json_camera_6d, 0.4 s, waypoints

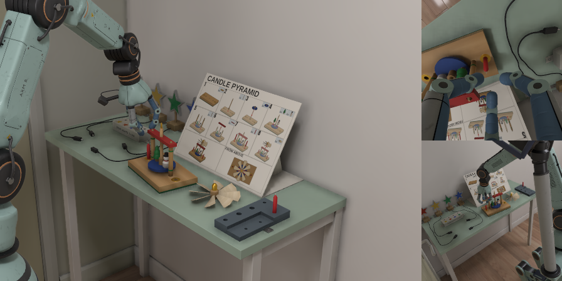R -194 -38 1688, 19 85 50, 27 -53 80, 27, tips 0 -22 146, 19 11 147, -18 11 146. Base. Camera 724, 2 -93 -38
{"arm": {"position": [-0.194, -0.038, 1.688], "rotation": [-0.946, 0.018, 0.324, 0.265, -0.531, 0.805], "gripper": 0.027, "thumb": [0.000, -0.022, 0.146], "index": [0.019, 0.011, 0.147], "middle": [-0.018, 0.011, 0.146]}, "base": [0.000, 0.000, 0.000]}

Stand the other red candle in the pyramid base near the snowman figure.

{"arm": {"position": [-0.178, -0.105, 1.644], "rotation": [-0.946, 0.036, 0.322, 0.254, -0.535, 0.806], "gripper": 0.029, "thumb": [0.000, -0.023, 0.146], "index": [0.020, 0.011, 0.147], "middle": [-0.020, 0.012, 0.146]}, "base": [0.000, 0.000, 0.000]}
